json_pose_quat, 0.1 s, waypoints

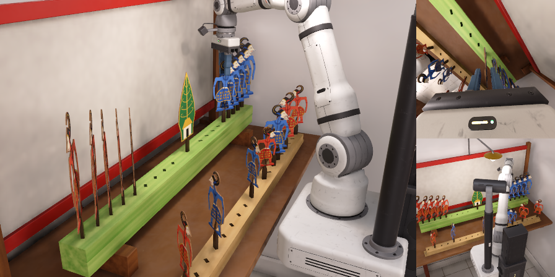R 535 -273 1121, 0 0 -100, 85 -52 0, 22. Base. Camera -90 1073 1468, 42 -82 -38, -89 -46 0
{"arm": {"position": [0.535, -0.273, 1.121], "rotation": [0.001, -0.873, -0.488, -0.002], "gripper": 0.022}, "base": [0.000, 0.000, 0.000]}

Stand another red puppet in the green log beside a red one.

{"arm": {"position": [0.535, -0.273, 1.171], "rotation": [0.002, -0.871, -0.492, -0.001]}}
